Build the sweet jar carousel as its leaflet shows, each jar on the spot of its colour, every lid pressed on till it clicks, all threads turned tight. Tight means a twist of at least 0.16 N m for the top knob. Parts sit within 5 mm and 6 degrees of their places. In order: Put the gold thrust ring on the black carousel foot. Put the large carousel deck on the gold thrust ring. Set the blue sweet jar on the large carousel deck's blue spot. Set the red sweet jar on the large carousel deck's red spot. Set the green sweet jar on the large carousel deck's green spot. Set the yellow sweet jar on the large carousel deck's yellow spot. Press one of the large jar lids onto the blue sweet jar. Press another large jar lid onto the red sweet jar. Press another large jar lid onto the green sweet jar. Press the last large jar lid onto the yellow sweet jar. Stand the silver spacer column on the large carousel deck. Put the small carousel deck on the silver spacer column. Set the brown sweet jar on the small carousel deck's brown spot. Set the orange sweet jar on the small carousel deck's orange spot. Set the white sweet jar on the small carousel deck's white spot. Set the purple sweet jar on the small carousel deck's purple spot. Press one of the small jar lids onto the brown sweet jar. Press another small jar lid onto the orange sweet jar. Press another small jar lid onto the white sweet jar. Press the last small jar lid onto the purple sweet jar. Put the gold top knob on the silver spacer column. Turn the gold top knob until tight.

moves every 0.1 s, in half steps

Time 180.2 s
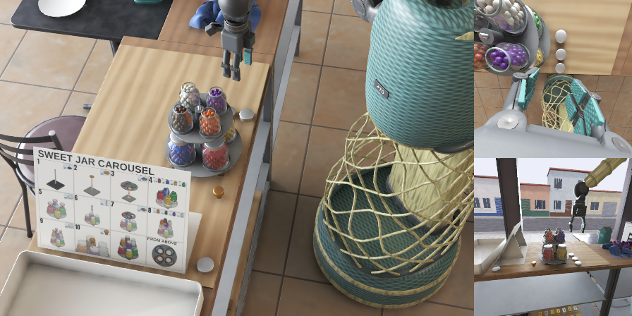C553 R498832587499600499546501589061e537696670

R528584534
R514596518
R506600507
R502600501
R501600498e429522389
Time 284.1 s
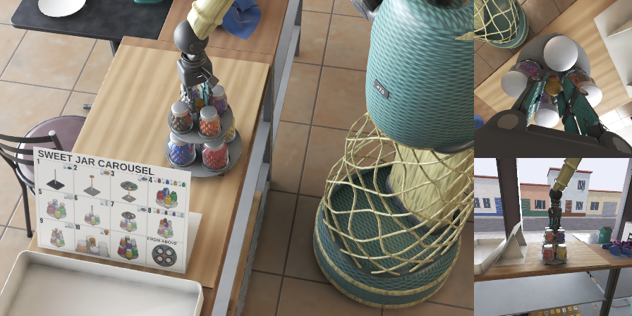C553 R470834557500600500408500460029e544687589

R497502501499518502500e504500489
hold
hold
R497502501502502501500
hold
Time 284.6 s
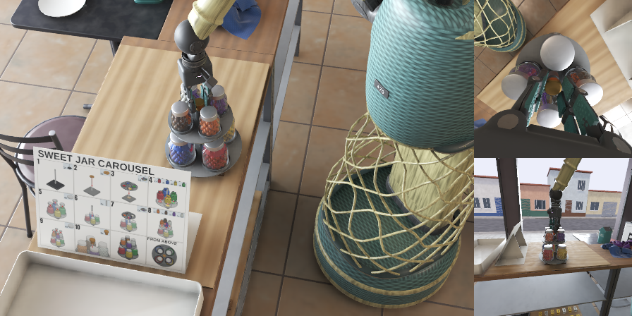C553 R470834557500600500406500465029e545687588

hold
R497502501500500500510
R497502501500500500504
R499502502500494500500
R500500500500484500500
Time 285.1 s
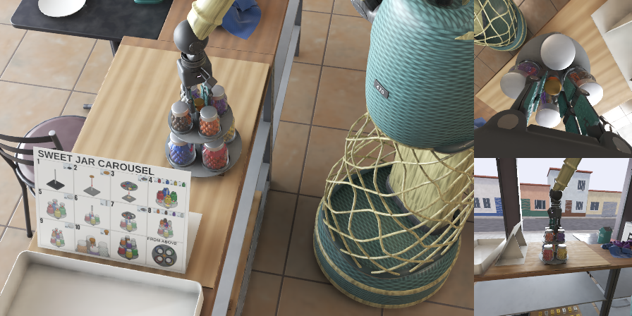C553 R470834558500600500408500462033e544687588

R500500500499472502500
R500500500499464502500
R502500501502462501500
R501500498502468501500
R501500498500478500500e486502525
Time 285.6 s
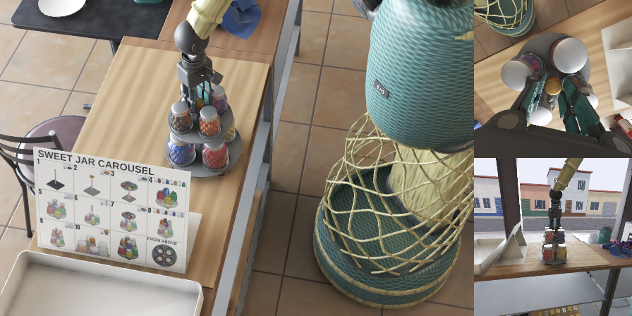C553 R470834557499600500423500436033e541687594

hold
hold
hold
R501498498500500500488
hold
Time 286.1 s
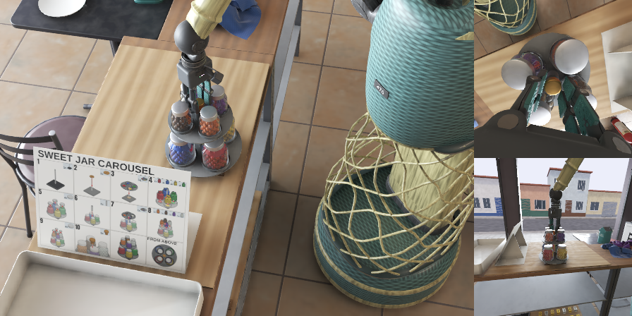C553 R470834558500600500424500435030e540687596

R500500500
hold
R500500500500504500500
R500500500500512500500
R500500500500520500500
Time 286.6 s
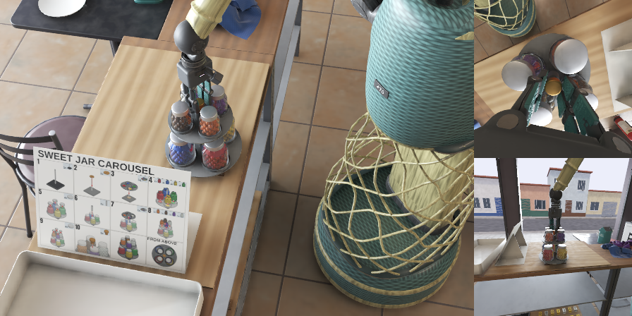C553 R470834557501600500421500439029e540687596

R498500499499526502500
R497500501499530502500
R497500501500532500500
R497502501502530501500
R497502501502526501500
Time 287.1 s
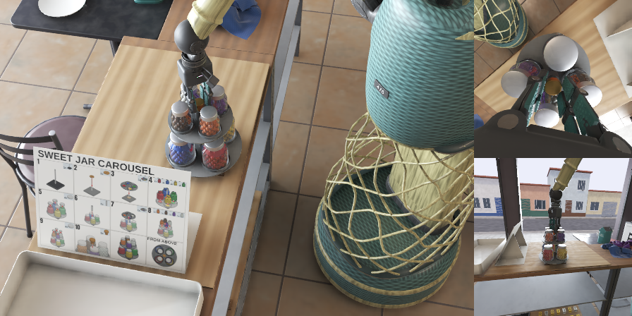C553 R470834557500600500408500460029e544687590

R497502501500518500500
R497502501500510500500
hold
hold
R497502501501502503510
